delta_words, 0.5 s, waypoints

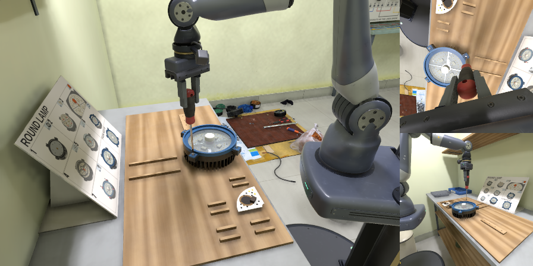R -35 294 647, 0 100 0, -73 0 -68, 31. Camera 545, -1 52 85, 100 2 0

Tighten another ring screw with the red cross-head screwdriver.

R left 1 near 3 ccw 64 tipleft 1 close 10
